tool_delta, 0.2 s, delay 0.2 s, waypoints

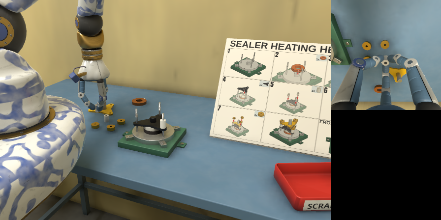R -214 337 828, 0 100 -1, -61 1 79, 10, tips 0 -14 146, 11 6 146, -12 7 146. Base. Camera 404, 0 39 92, 100 0 0

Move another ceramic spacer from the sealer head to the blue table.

R507532536499500500490t500508496i491494495m510495494 B500500500
